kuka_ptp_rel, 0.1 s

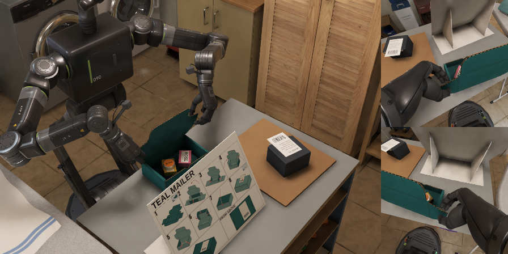R joints 67 52 -54 115 76 -79 70, 442 -137 1014, -26 47 -84, 95 0 -30, 20, tips 15 29 124, 23 64 126, 6 64 125, -10 40 66, -21 39 59. L joints 65 51 -52 115 75 -81 70, 443 137 1015, -26 -47 -85, -96 0 29, 20, tips 15 -30 125, 24 -64 125, 7 -64 125, -10 -40 66, -21 -40 59. Torso joints 302. Base. Camera 1538 -876 2279, -56 50 -66, 68 73 -1

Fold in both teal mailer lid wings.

R: PTP_REL {A1 -0.17, A2 -0.03, A3 -0.09, A4 0.17, A5 -0.23, A6 0.12, A7 0.17}
R: GRIP(11.1)
R: SET_thumb({thumb_x 0.0, thumb_y 1.2, thumb_z 0.0})
R: SET_index({index_x 0.0, index_y -1.4, index_z 0.0})
R: SET_middle({middle_x 0.0, middle_y -1.2, middle_z 0.0})
L: PTP_REL {A1 -0.17, A2 0.07, A3 -0.06, A4 0.25, A5 -0.15, A6 0.11, A7 0.16}
L: GRIP(11.1)
L: SET_index({index_x 0.0, index_y 1.2, index_z 0.0})
L: SET_middle({middle_x 0.0, middle_y 1.2, middle_z 0.0})
